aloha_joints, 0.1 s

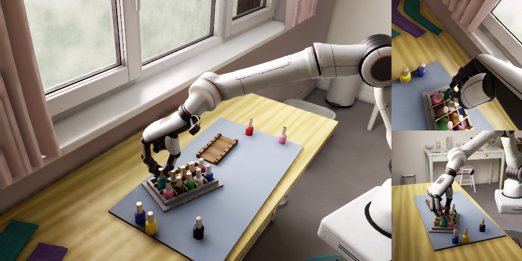R joints -46 26 88 -6 37 -10, 524 530 104, -6 0 -100, 70 71 -4, 4, tips 22 53 176, 34 80 178, 9 76 177, -14 61 79, -31 60 72. Torso joints 345. Camera -210 923 782, 69 -48 -54, -55 -83 3
[-0.806, 0.446, 1.535, -0.109, 0.647, -0.174, 0.03, 0.022, 0.053, 0.176, 0.034, 0.080, 0.178, 0.009, 0.076, 0.177, -0.014, 0.061, 0.079, -0.031, 0.060, 0.072, 0.345]

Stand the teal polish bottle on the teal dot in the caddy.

[-0.819, 0.425, 1.581, -0.144, 0.587, -0.118, 0.00, 0.023, 0.065, 0.172, 0.032, 0.070, 0.174, 0.009, 0.072, 0.175, -0.014, 0.061, 0.079, -0.031, 0.060, 0.072, 0.345]
